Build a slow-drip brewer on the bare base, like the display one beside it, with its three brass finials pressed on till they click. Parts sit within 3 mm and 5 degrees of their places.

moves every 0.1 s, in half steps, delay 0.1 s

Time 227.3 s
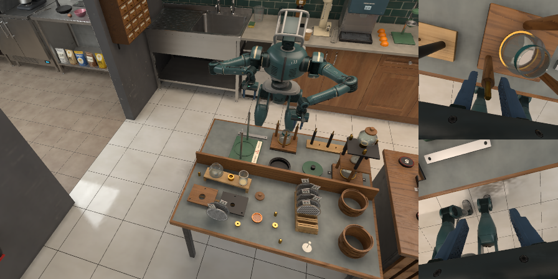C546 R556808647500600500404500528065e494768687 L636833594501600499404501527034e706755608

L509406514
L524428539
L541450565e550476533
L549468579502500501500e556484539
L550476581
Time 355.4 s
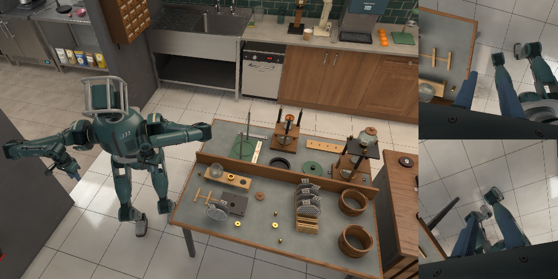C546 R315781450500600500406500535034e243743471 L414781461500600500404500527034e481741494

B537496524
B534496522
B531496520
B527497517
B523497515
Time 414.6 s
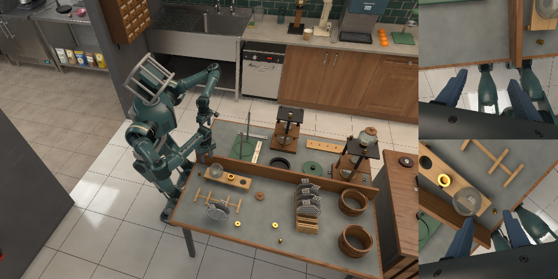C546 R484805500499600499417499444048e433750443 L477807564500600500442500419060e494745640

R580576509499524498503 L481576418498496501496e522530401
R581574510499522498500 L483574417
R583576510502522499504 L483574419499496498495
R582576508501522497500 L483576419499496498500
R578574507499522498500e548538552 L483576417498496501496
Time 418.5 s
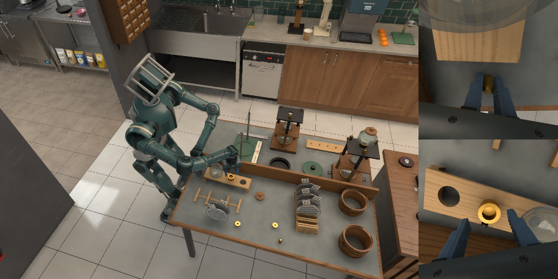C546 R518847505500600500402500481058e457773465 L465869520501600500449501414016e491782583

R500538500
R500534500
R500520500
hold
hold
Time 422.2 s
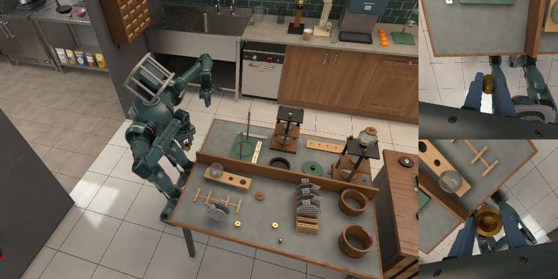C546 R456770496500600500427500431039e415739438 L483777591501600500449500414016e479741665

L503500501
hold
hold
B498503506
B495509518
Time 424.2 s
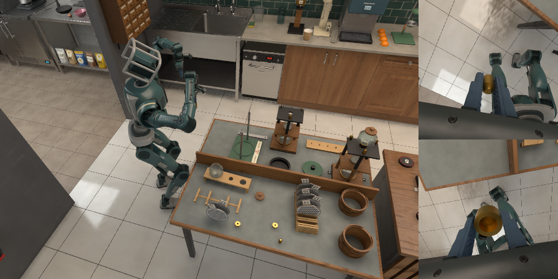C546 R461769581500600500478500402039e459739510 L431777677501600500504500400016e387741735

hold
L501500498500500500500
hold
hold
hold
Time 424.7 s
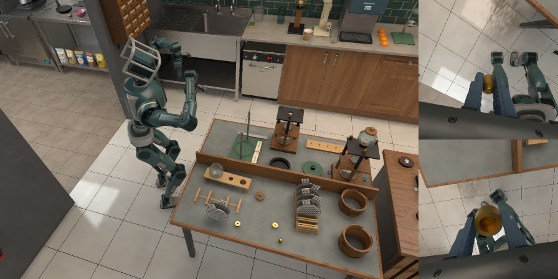C546 R461769583500600500480500402039e460739512 L429776678500600500506500400016e384741735

hold
hold
B505502505
B514507515
B525513527
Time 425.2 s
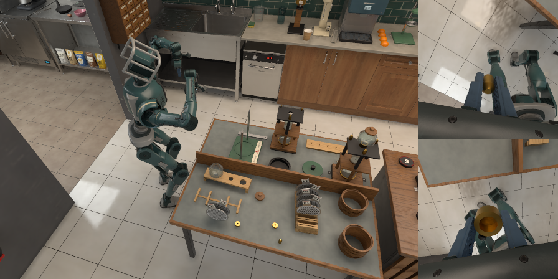C546 R462769585500600500481500402039e461739513 L429776679500600500507500400016e384741736

B535519538
B544524547
B550528554
B554530559
B555531561
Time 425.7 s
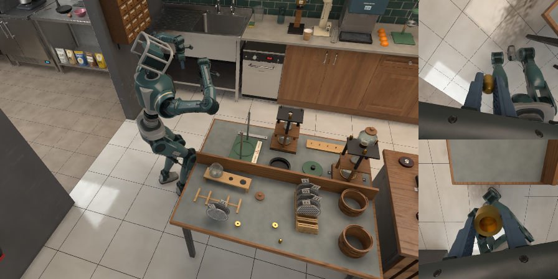C546 R481769619500600500497500400039e489739544 L433776707500600500524500403016e379741753

B555531561
B554530559
B550528555
B543524548
B535520539
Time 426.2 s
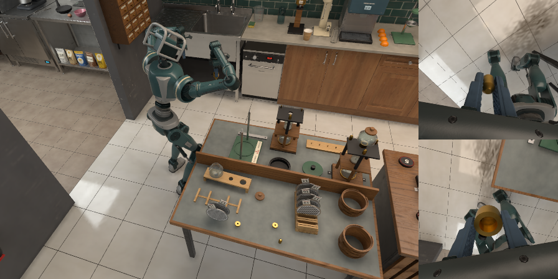C546 R497769669500600500519500402039e521739599 L430777744500600500545500410016e367741777

B527514529
B517508518
hold
hold
hold
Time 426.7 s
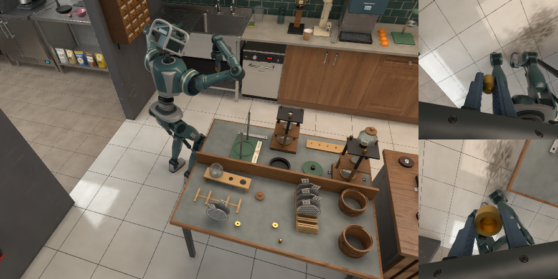C546 R499769687500600500527500404039e531739624 L427777757500600500551500414016e360741787

hold
hold
hold
hold
hold
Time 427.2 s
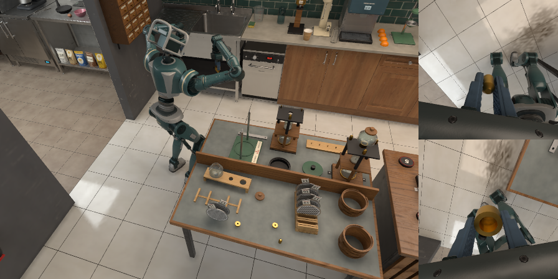C546 R499769686500600500527500404039e530739623 L427776756500600500551500414016e361741786

B502501497
B505502492
B509504487
B512506483
B515507478
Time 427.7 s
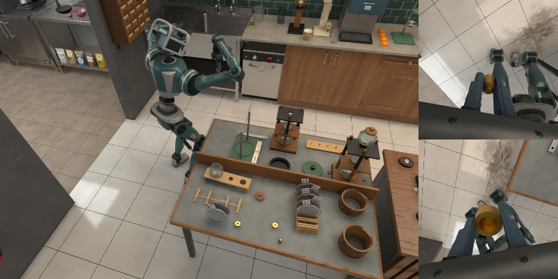C546 R501769686500600500524500403039e530739622 L431776758500600500549500413016e364741790

B519508472
B522510467
B525511463
B529512459
B532513454
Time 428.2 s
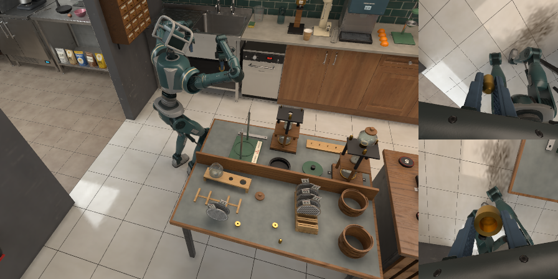C546 R507769687500600500512500401039e529739620 L446776767500600500538500408016e382741805

B535515450
B537516446
B540516442
B542517438
B545518435
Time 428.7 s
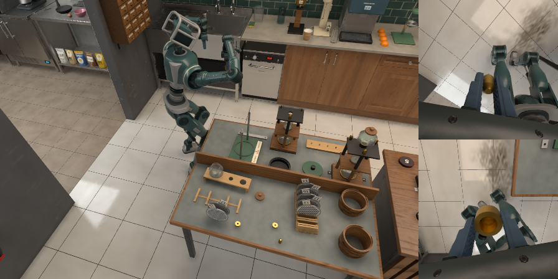C546 R519769687500600500492500400039e527739617 L475776777500600500518500402016e419741826

B547519432
B550520429
B552520426
B553520424
B555521421
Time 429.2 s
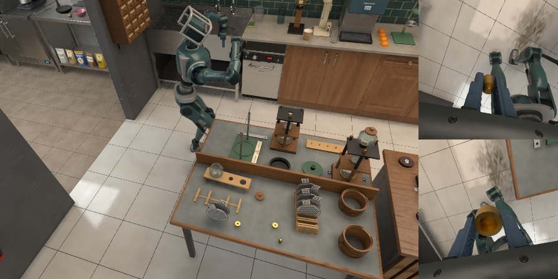C546 R533769683500600500466500406039e522739613 L516776781500600500492500400016e473741843

B556522419
B557522418
B558522417
B559523415
B560523414
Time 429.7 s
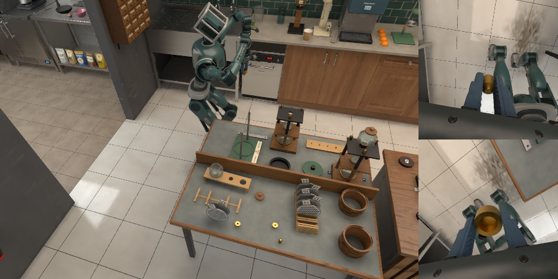C546 R548769673500600500439500421039e516739610 L561776772500600500461500408016e539741845

B560523414
B560523414
B560523414
B560522414
B560522415
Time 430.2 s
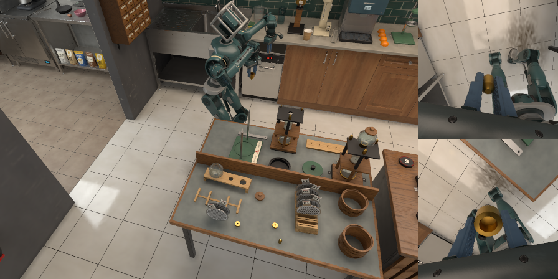C546 R560769658500600500416500445039e509739609 L604776748500600500434500425016e607741824

B559522416
B558522417
B556522418
B555522420
B554521423
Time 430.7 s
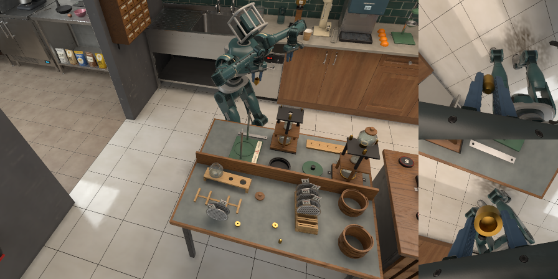C546 R566769641500600500403500474039e502739610 L636776712500600500414500450016e663741783

B552520426
B550520428
B548519430
B546519433
B544518437
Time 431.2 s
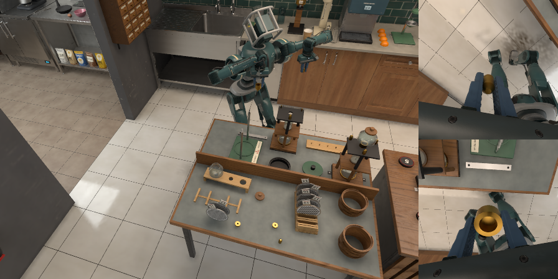C546 R566769624500600500400500504039e496739614 L655776671500600500402500478016e704741725

B541517441
B538515445
B535515449
B533514452
B530513456
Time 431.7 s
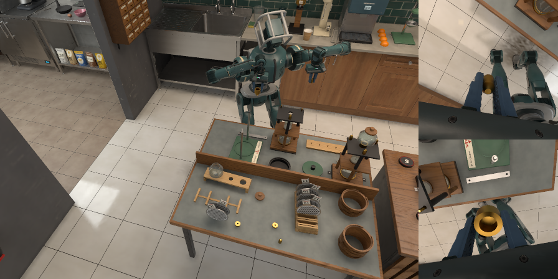C546 R564769614500600500403500523039e493739617 L660776643500600500400500497016e717741690

B526511461
B523510466
B520509471
B517508476
B513506481
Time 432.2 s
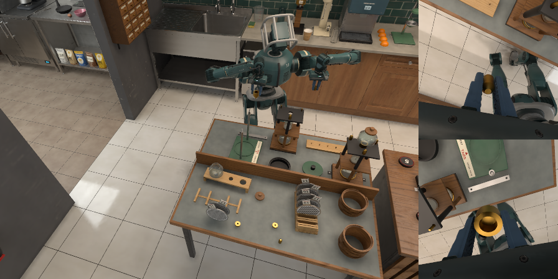C546 R561769607500600500407500536039e492739619 L660776623500600500400500510016e724741660

B510504485
B507503490
hold
hold
hold
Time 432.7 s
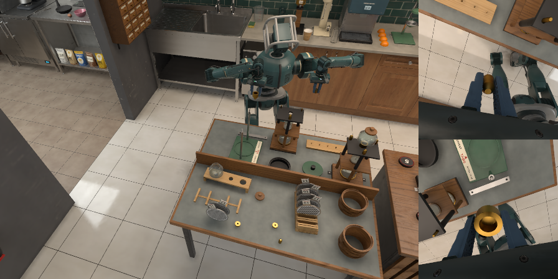C546 R560769605500600500408500539039e491739620 L660776617500600500401500514016e725741650

hold
hold
R525502494500492500500 L526514505500498500500
R552508487500484500500 L552530507500496500500
R576512480500476500500 L567540511500494500500
R587516475500472500500 L569540511500492500500
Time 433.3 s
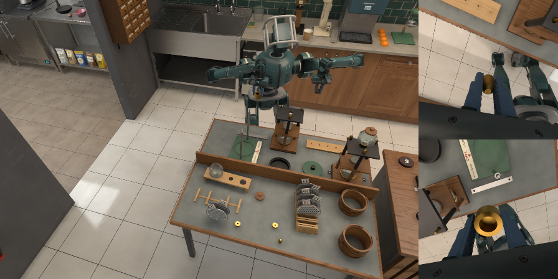C546 R565770603500600500406500534039e495738616 L665779618500600500401500512016e728744654

R591516475500470500500 L553530509
R593516475500470500500 L538520506500496500500
R593516475498470500500e584494460 L520510502
R593518475498468498500e584496466 L506504501
R593518475500468498500e585502470
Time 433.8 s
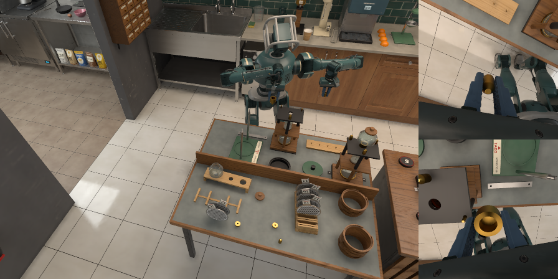C546 R590775597499600500400499507039e517736603 L678787620500600500400500508016e734753666

R591516475500470500500e587506475
R583514478500474500500e580506482
R570512481498476500500
R552508485498482498500
R533504489500488498500
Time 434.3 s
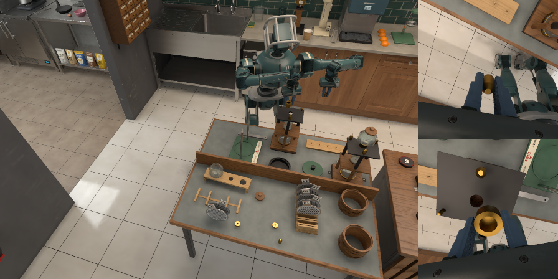C546 R613779591499600500402499480039e539737597 L678787620500600500400500508016e734753666

R515500493
R504498498
R500498500
hold
hold
R498516500
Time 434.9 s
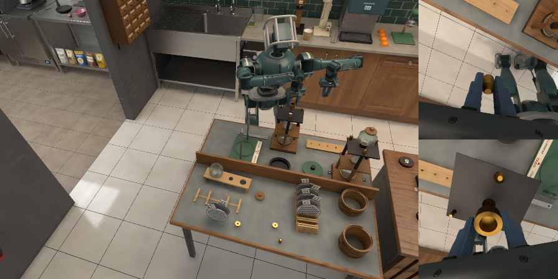C546 R618780589500600500403500475039e544738596 L677787620500600500400500508016e734753666

R498530500
R498532500
R500524500502500500500
R500520500
R500518500
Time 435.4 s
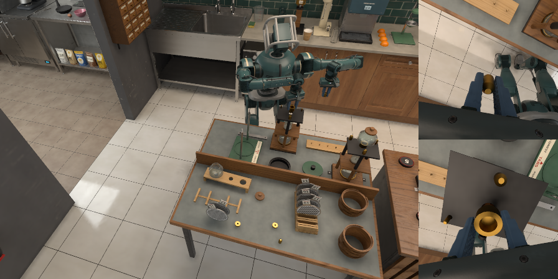C546 R618787589500600501403500475039e543742595 L677787620500600500400500508016e734753666

R498518500
R500520500
R500520500
R500518500
R500510500
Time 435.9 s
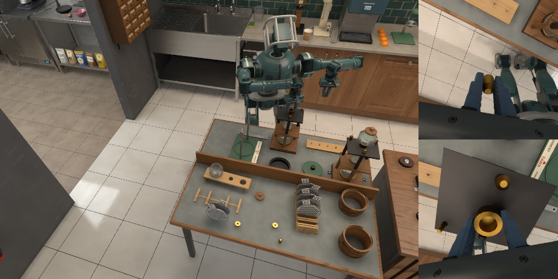C546 R618793589500600501403500475039e543745594 L677787620500600500400500508016e734753666

hold
hold
R500504500500500500516
hold
hold
hold
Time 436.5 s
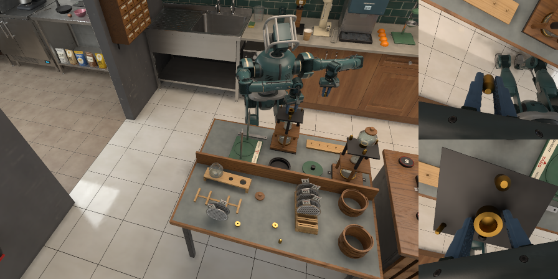C546 R618794589500600501403500475050e543745594 L677787620500600500400500508016e734753666

hold
R500500500
R500496500
R500474500
R498448502e501468510 L496498498
R485430507 L476494483500504500500
R467428511 L451490465500506500500e476466441
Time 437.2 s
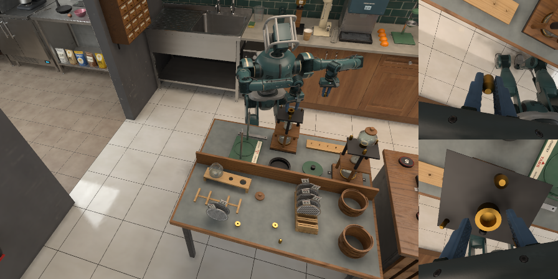C546 R617788589500600501403500475055e543742595 L677787619500600500400500508016e734753665

R438454516 L429488449500508500500
R413484521 L413484441498510500500
R405498527 L408484437498512500500
R403500528 L410484437500512500500e431464411
R405502529 L412484437500510500500e426466420
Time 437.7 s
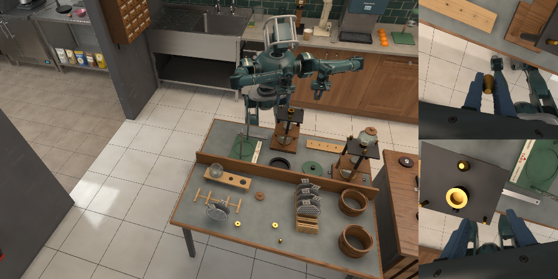C546 R600778594500600500403501475055e526739598 L658783606501600500401501516016e722743643

R405502529 L414484439498510500500e423472428
R405500529 L421494446498512500500e430484439
R405500529 L434506453498510500500e441494452
R415500526500500502500 L463520472500508502500
R428500521 L487526489
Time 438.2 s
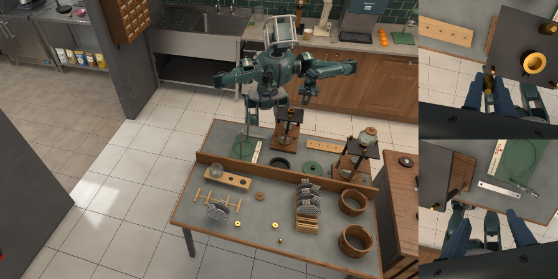C546 R574778602501600500403501475055e501743609 L636781591501600500403501526016e702737625

R448500515 L500518498
R465500511
R481500506
R496500502500500500500
hold
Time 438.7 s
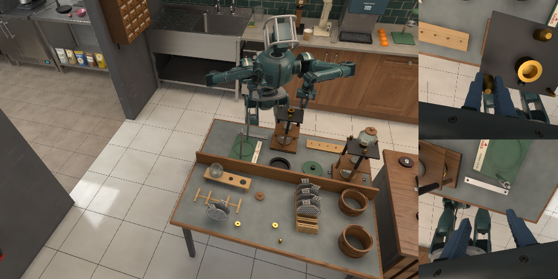C546 R561778606500600500403500475055e490747617 L634785590500600500404500528016e702739623

L500500500
hold
hold
L503506508
L504510517500500498500
L504510517
